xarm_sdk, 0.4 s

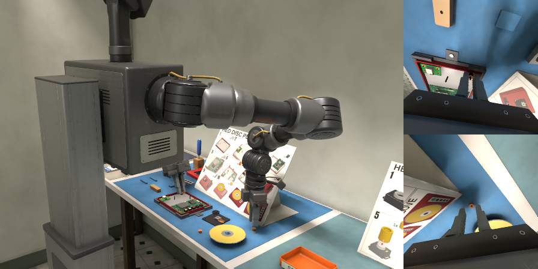R 402 -219 37, 0 0 -100, -57 -82 0, 24. L 400 164 23, -3 -34 -94, 100 -9 0, 10. Base. Camera -483 -906 622, 66 71 -25, 73 -68 1
right.set_servo_cartesian([401.6, -218.7, 37.0, -179.9, 0.2, -34.6])
right.set_gripper_position(183)
left.set_servo_cartesian([399.5, 163.7, 23.3, 179.9, 20.1, 85.0])
left.set_gripper_position(81)
base.move(0.0, 0.0, 0.0)

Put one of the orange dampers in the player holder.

right.set_servo_cartesian([401.5, -218.8, 37.0, -179.9, 0.2, -34.6])
left.set_servo_cartesian([398.6, 163.9, 23.1, 179.9, 20.0, 85.0])
left.set_gripper_position(197)
